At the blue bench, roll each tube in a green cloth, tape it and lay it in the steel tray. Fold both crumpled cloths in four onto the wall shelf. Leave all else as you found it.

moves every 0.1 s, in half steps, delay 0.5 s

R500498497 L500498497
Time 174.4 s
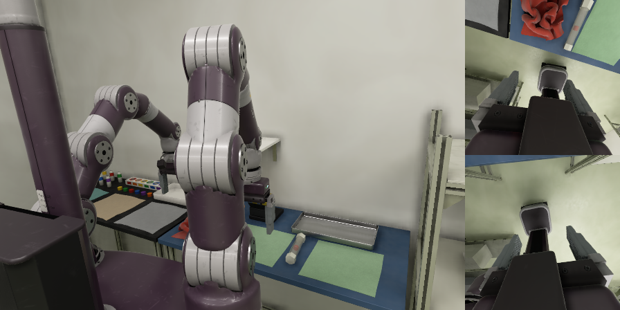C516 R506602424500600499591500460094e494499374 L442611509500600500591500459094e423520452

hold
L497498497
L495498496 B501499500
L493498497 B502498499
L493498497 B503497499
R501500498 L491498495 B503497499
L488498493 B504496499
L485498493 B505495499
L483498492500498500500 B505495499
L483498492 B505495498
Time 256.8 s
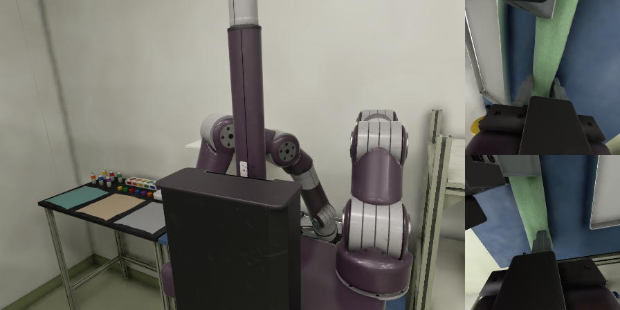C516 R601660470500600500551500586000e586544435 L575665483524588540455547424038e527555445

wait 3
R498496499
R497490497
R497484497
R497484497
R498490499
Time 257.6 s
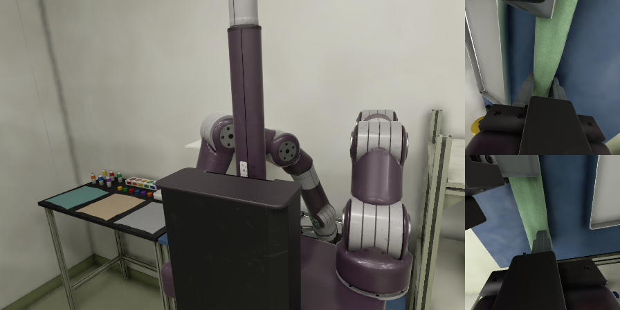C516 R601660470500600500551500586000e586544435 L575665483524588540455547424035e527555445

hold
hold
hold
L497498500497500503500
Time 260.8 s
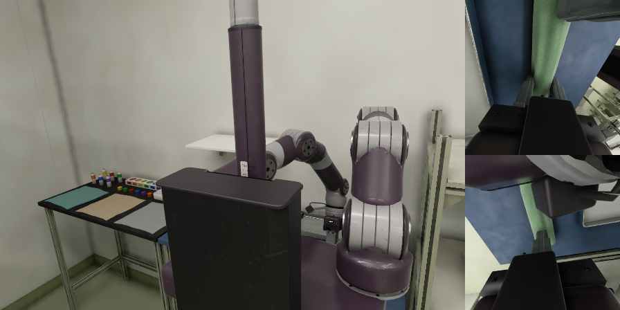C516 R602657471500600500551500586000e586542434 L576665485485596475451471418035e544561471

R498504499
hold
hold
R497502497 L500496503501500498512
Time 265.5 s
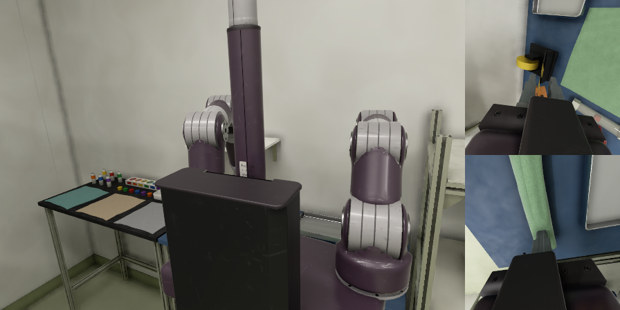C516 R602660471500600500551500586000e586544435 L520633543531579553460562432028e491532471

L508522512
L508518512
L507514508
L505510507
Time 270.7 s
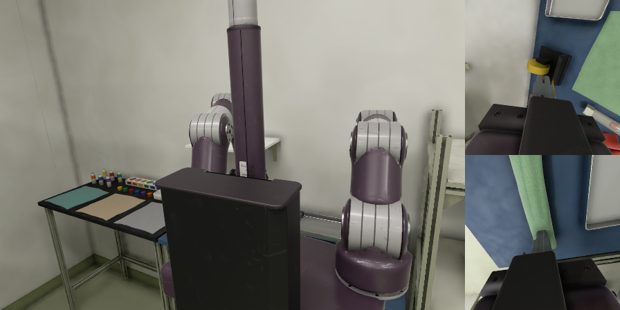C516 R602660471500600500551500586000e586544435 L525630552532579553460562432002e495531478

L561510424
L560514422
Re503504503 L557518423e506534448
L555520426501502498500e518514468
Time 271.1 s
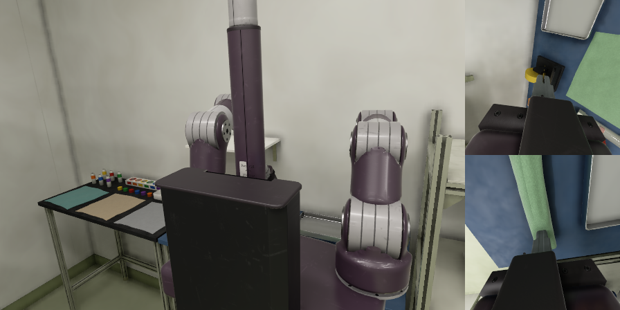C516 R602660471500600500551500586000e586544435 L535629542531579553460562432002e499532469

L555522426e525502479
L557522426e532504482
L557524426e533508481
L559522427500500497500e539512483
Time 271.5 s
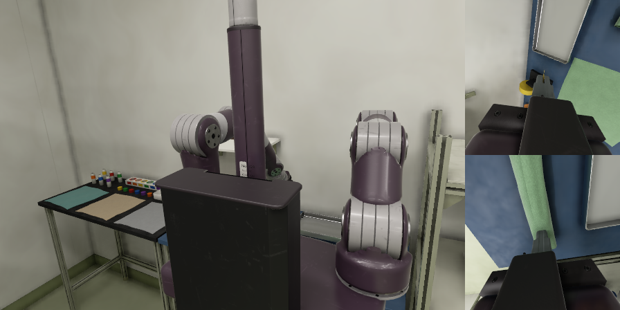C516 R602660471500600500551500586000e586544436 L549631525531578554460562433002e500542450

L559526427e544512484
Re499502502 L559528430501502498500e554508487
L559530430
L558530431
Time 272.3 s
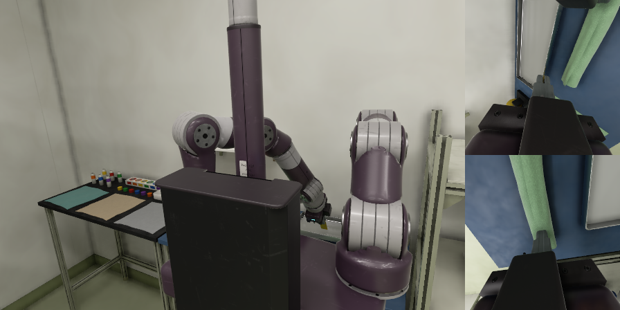C516 R602660471500600500550500586000e586544436 L575642494532577555460564434002e517545442

hold
hold
L497502497
L495506496
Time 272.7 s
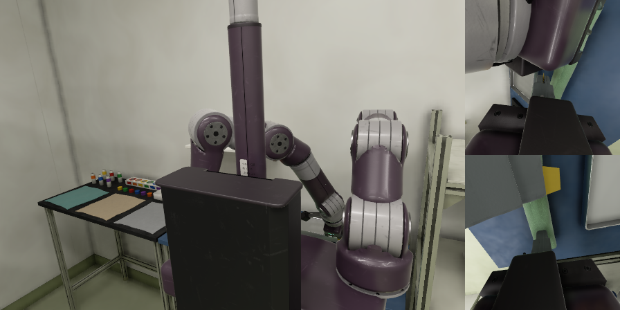C516 R602660471500600500551500586000e586544436 L584647484532577556461564434002e523550438

L495508493
L495510491
L493512489
L492512488503500500500
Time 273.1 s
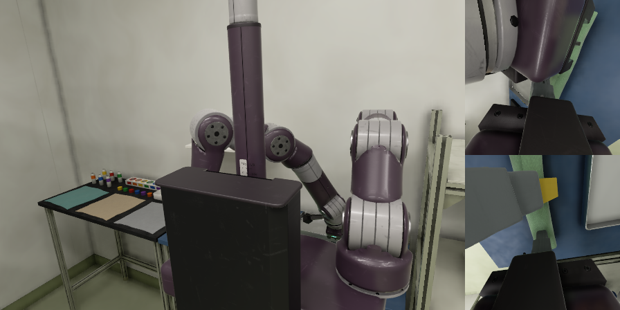C516 R602660471500600500551500586000e586544436 L584648483533577555461564434002e523550438

L492510488505500497500
L493508489508500493500
L493510489511500493500
L492508491513500493500
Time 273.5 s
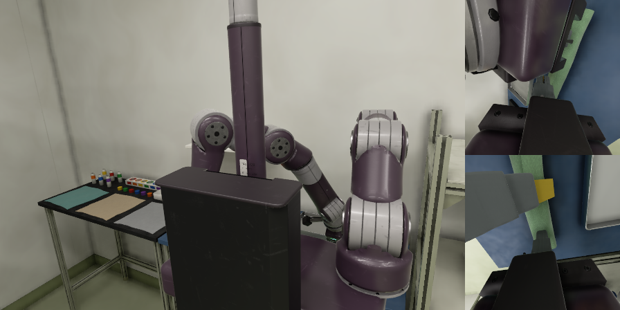C516 R602660471500600500551500586000e586544436 L584649482533577555461564434002e523551437

L495508491516500493500
L495510491515500491500
L496506492512500492500
L495504493511500493500
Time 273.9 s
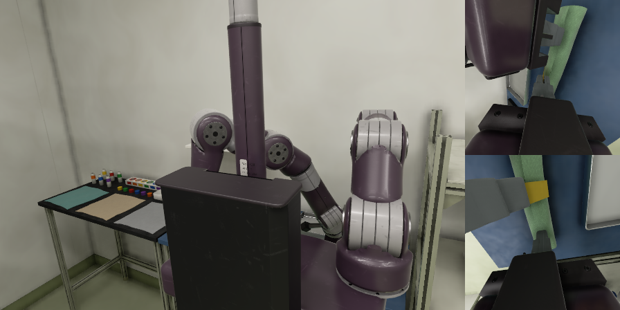C516 R602660471500600500551500586000e586544436 L582652480534574558462567436002e521554435

hold
hold
hold
L498502499501500498500
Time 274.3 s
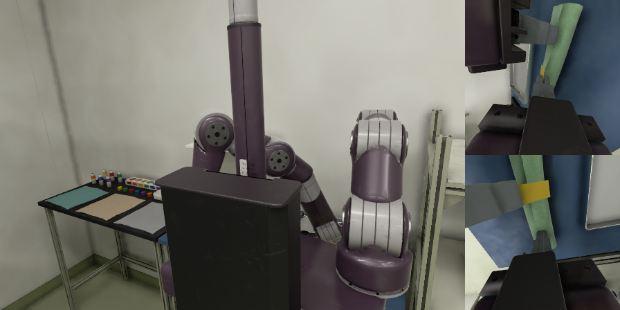C516 R602660471500600500551500586000e586544436 L581654478538566565466575444002e523558433

L497504497504500498500
L497506495505500497500
L495510493507500495500
L495512493508500496500
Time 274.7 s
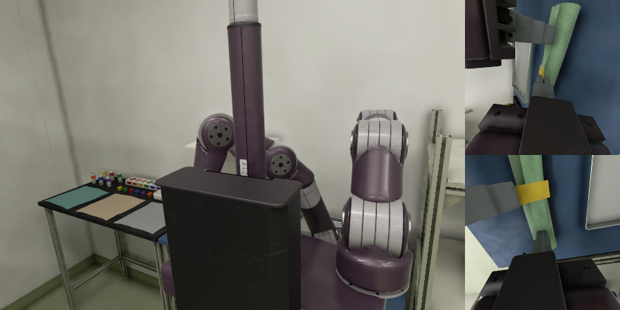C516 R602660471500600500551500586000e586544436 L581655477540562568468579447002e524559432

L497512495508500496500
L498512496505500497500
L495514496504500498500
L497510497504502498500
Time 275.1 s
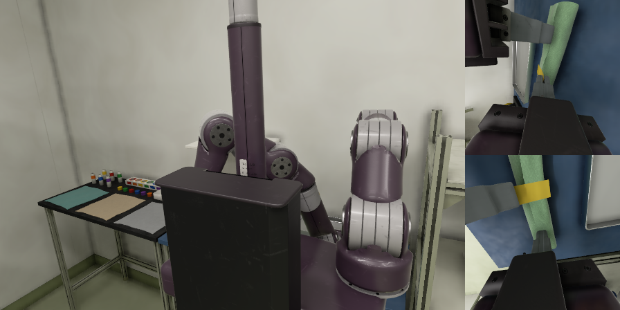C516 R602660471500600500551500586000e586544436 L580656477541559570470581449002e524561431

L498508499503502497500
L498504499501500498500
hold
hold
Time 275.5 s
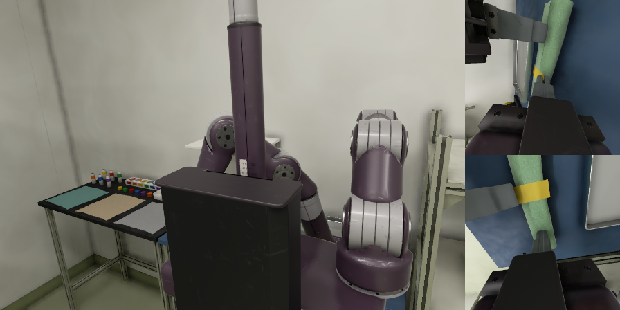C516 R602660471500600500551500586000e586544436 L580659476542555572472584453002e526565430

hold
L497504497500500500510
L497508495500500500516e510506498
L496508492e515500497
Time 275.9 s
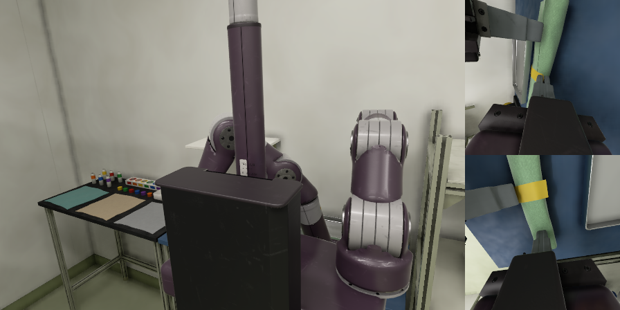C516 R602660471500600500551500586000e586544436 L580661476543553573473585455002e526567430

L493504489
L492498488497500500500
L492490488496500502500
L493486489496500502500
L493488492
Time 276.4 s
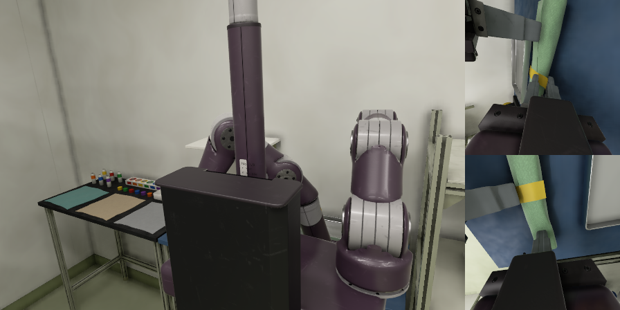C516 R602660471500600500551500586000e586544436 L579662475543553573473585454017e527568430

L495492496499500502500
hold
L498498499
hold
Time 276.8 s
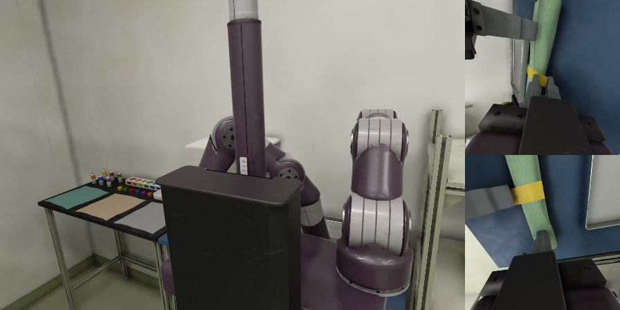C516 R602660471500600500550500586000e587544436 L578662473542555572472584453017e528566429

hold
hold
hold
hold
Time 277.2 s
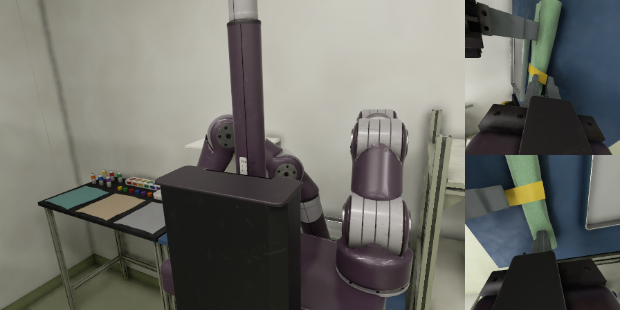C516 R602660471500600500551500586000e587544436 L577660472542556572471583452018e527564428

hold
L494498495499500502500
L492494491496500502500
L492490488492500504500
L493488489489500507500
L493484492484500510500
L495482493481500511500
L498482496482500509500
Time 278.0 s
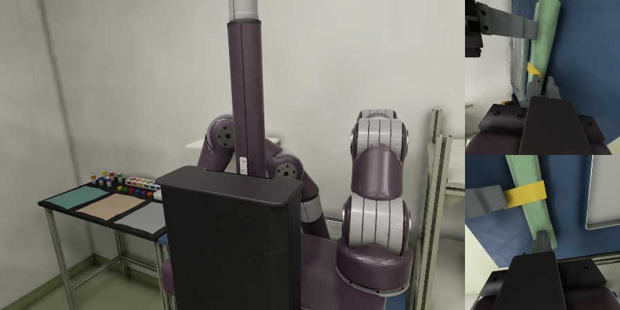C516 R602660471500600500551500586000e587544436 L577660471542557571471582451018e527564428

L497486497487500507500
L498490499
hold
hold
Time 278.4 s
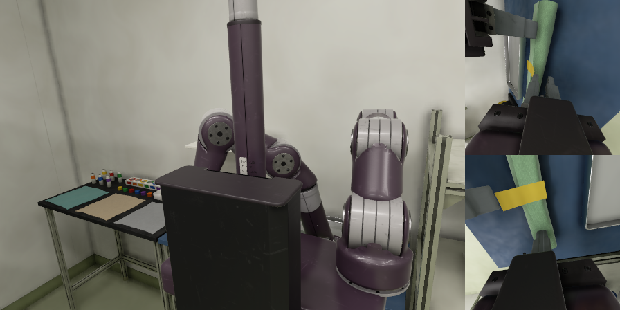C516 R602660471500600500551500586000e587544436 L576657469538567564466574443018e525555429

hold
hold
R498498499 L493490499493500505503
R498494499 L486482502487500510508
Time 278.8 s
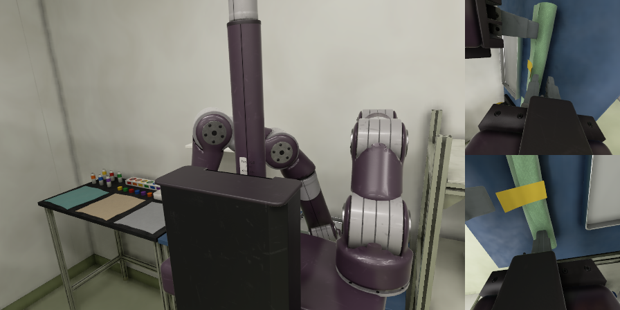C516 R602660471500600500551500586000e587544436 L575655469536572560463570438018e524551430

R498488499 L476476504480500512500
R498482499 L468472505476500514505
R494482501 L461472507476500514500
R489486504 L457476512480498512505
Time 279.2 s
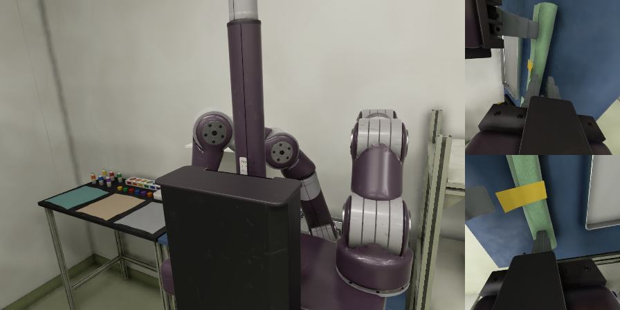C516 R602660471500600500551500586000e587544436 L575655469535573559462568437021e524550431

R482490506 L453480516481498511500
R478490508 L452482518481500511504
R476492511 L448484520483500512500
R474494513 L448486520483500512504
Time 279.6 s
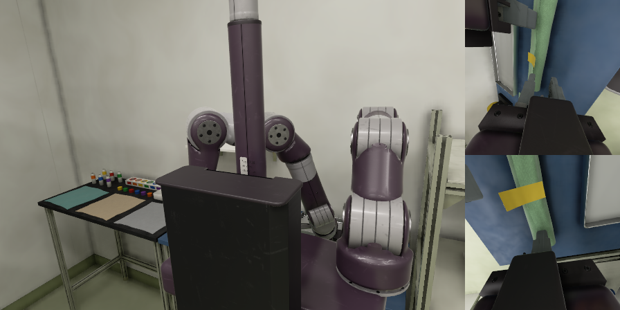C516 R602657471500600500551500586000e586542435 L570650470528583548457555429031e522542434

R472498513 L451486520483500512500
R469498513 L452488521482500513504
R465500515 L453488524482498513500
R465500515 L455490520484498510500
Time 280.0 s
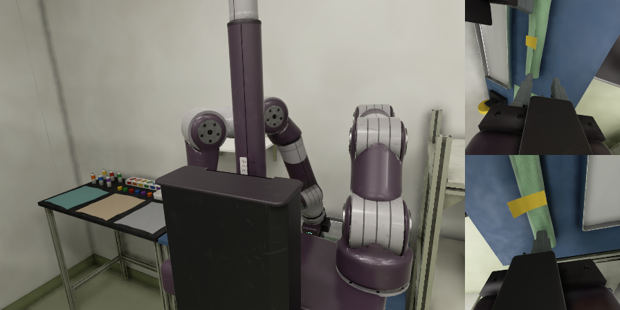C516 R598655473500600500550500586000e584540436 L561646474522591535453541422040e519532440

R477500510 L470496512489500507500
L487500503497500503500
L497500497
hold
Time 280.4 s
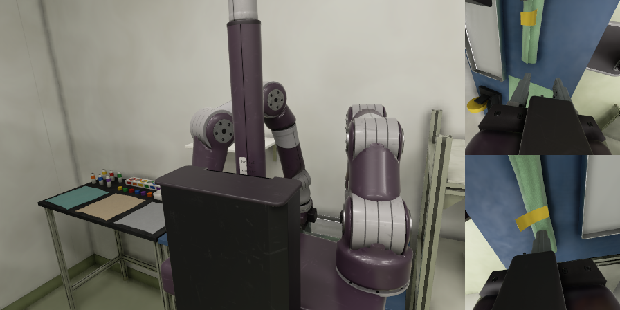C516 R592655476500600500551500586000e580540437 L551643478514596523450527417048e520523449

hold
R498498499
hold
R492500501 L487496503495500503504
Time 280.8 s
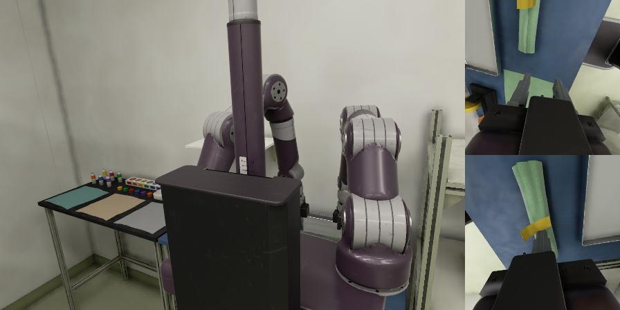C516 R588655478500600500551500586000e577541438 L546642481510598517450520416048e522519457

R480502509 L470490512488500508500
R476508514e487512510 L463490517484500510506e466500516
R481518511 L471490517484500510500e472498519
R487518500 L479492506482500509500
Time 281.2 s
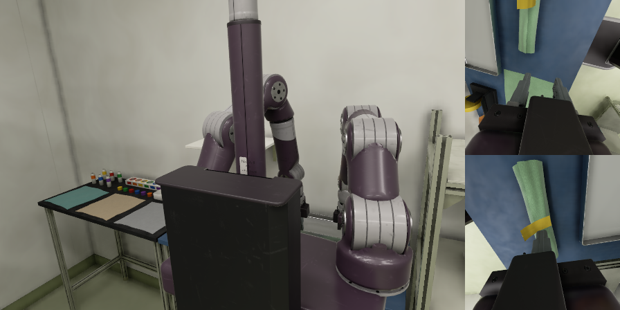C516 R588655478500600500551500586000e577541438 L546642481510598517450520416048e522519457

L494488498
hold
hold
hold
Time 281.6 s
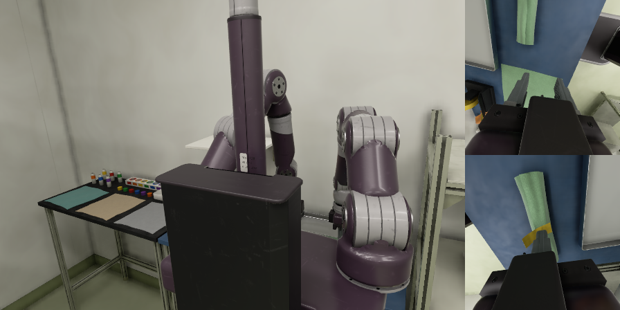C516 R585657480500600500551500586000e576542440 L540641484505599512449513415054e522516462

hold
hold
R498502499
R498504499
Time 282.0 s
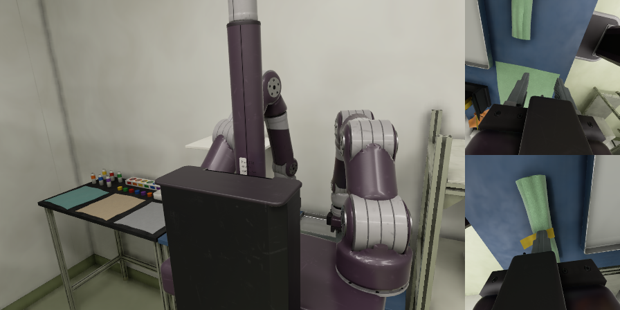C516 R584659480500600500550500586000e575544440 L539639484503600505449505414054e519517463

R500506497
R500506497
R498506496
R500498497
hold
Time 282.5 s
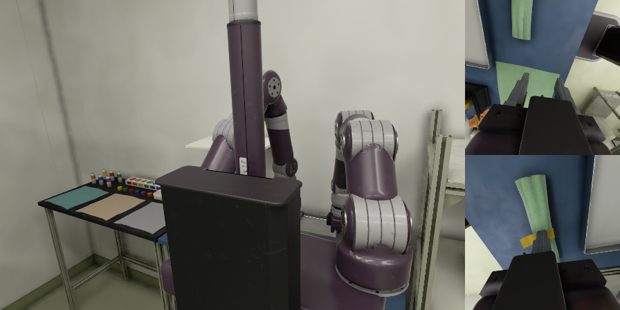C516 R584659480500600500551500586000e575544440 L539639484503600505449505414054e519517463

hold
hold
hold
hold
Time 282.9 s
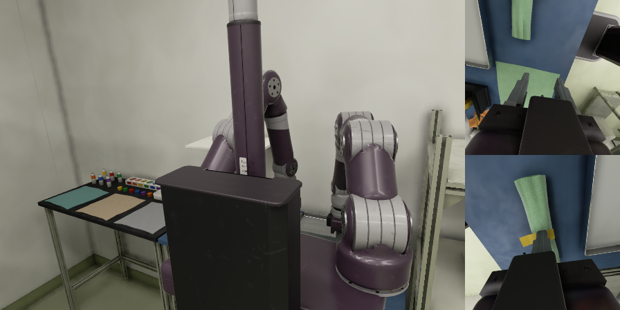C516 R584660480500600500550500586000e575545441 L539639484503600505449506414054e519517463

hold
R498500499
R498502499
hold
R500502497
hold
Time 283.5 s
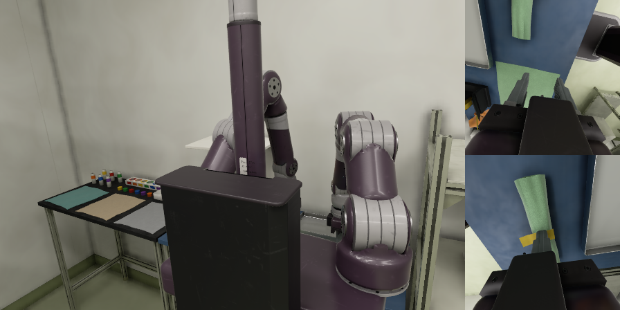C516 R584660480500600500551500586000e575545441 L539639484503600505449505414054e519517463

R500504497
hold
R500502497
hold
hold
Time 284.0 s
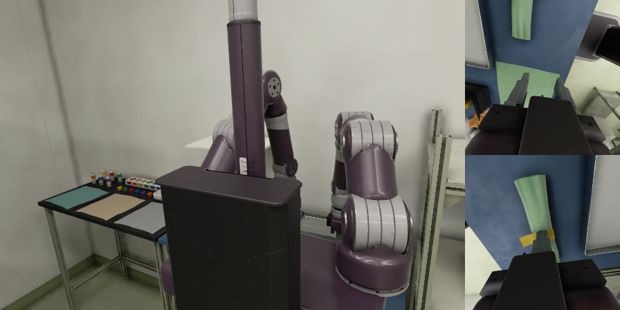C516 R584660480500600500550500586000e575545441 L539639484503600505449505414054e519517463

R498500496500500500510
R498496496500500500527
hold
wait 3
R498502496
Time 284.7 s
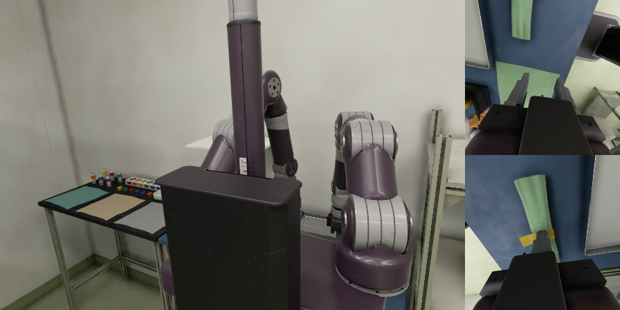C516 R584660480500600500550500586023e575545441 L539639484503600505449505414054e519517463

R500506497
R498508499
R498508499
R500498497
hold
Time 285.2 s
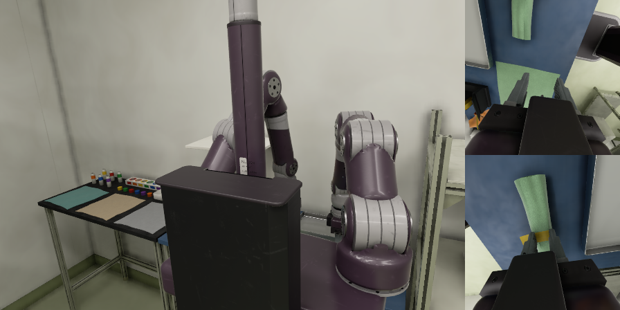C516 R584660480500600500550500586027e575545441 L539639484503600505449505414054e519517463

R500500500
hold
hold
hold
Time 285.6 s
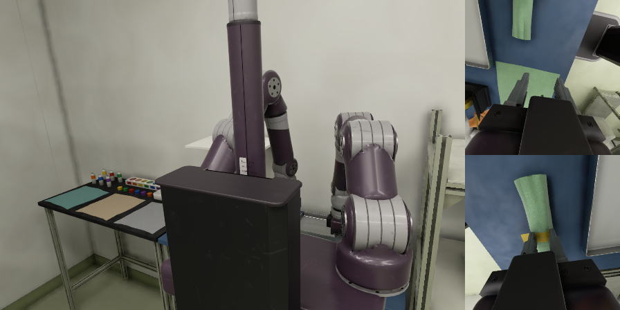C516 R584660480500600500550500586027e575545441 L539639484503600505449506414054e519517463

hold
R498500499
R498502499
hold
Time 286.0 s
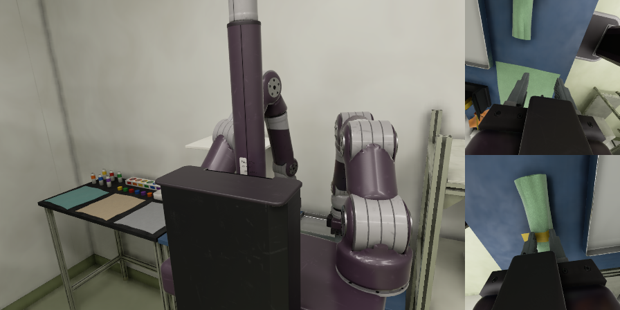C516 R584660480500600500550500586027e575545441 L539639484503600505449505414054e519517463

hold
R500502500
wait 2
R498502499500500500509
hold
R500500497500502500514
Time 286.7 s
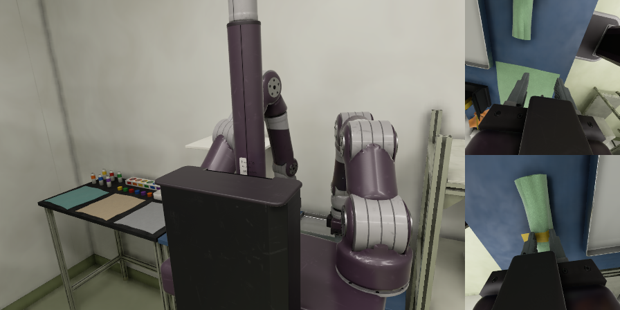C516 R584660480500600500550500586027e575545441 L539639484503600505449506414054e519517463

R500502497
R498506499
R498508499
R501510498
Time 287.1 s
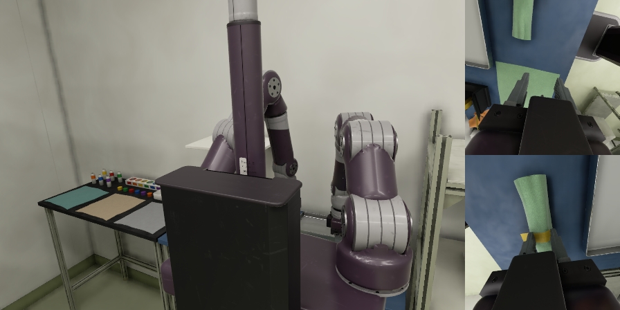C516 R583661480500600500550500586036e575546441 L539639484503600505449505414054e519517463

R501510498
R498510499
R498510499
R498510499
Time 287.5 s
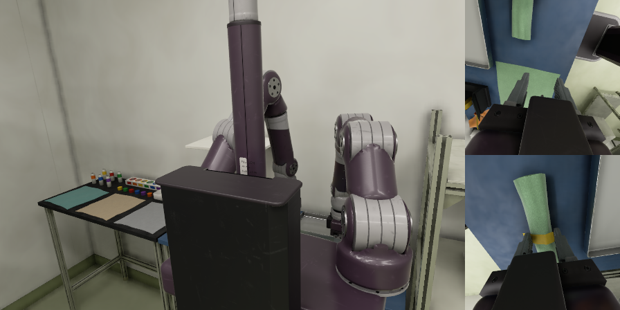C516 R583662480500600500551500586046e575546441 L539639484503600505449505414054e519517463

R500510497
R500510497
R501508498
R500506500
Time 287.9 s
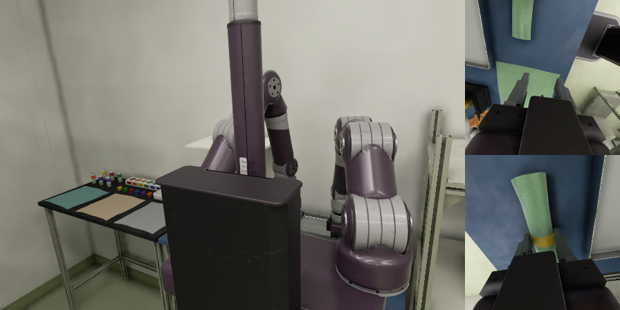C516 R584665480500600500551500586046e575549442 L539639484503600505449505414054e519517463

hold
hold
R498498499502500501495
hold
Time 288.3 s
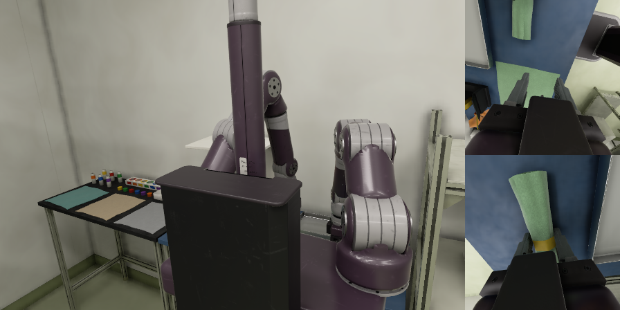C516 R584667480500600500551500586046e575551443 L539639484503600505449505414054e519517463

R500498497500500500500
hold
hold
R498498499500500500497
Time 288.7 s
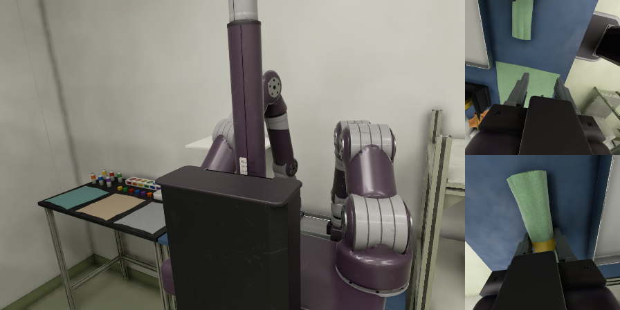C516 R584668480500600500551500586046e575551443 L539639484503600505449505414054e519517463

hold
hold
R501498498500500500495
hold
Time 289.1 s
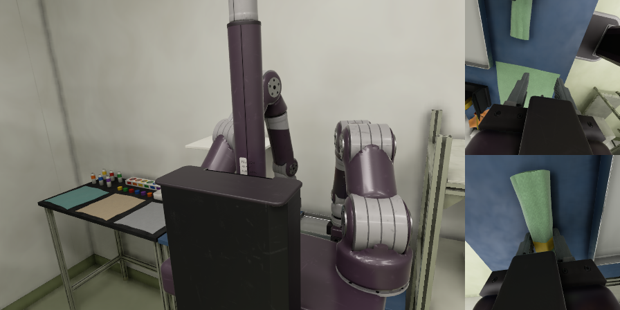C516 R584668480500600500551500586041e576551443 L539639484503600505449505414054e519517463

hold
hold
hold
R498500499
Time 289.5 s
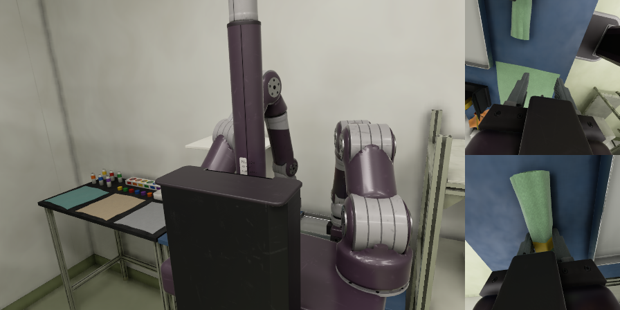C516 R583667480500600500551500586038e576551443 L539639484503600505449505414054e519517463

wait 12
R498500499500500500494
hold
hold
hold
hold
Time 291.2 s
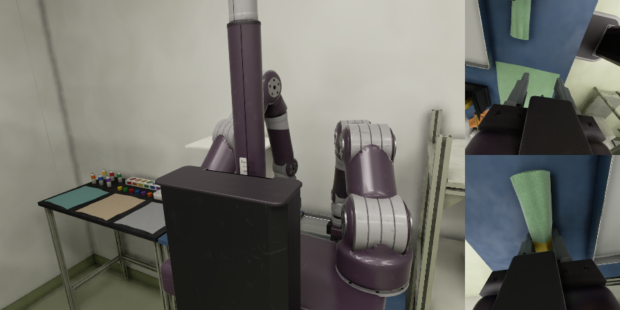C516 R584667480500600500551500586036e576551443 L539639484503600505449505414054e519517463

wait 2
R501500498
R500492500
R500482500503500500500
R500474500
R500472500
R499472502501498498500
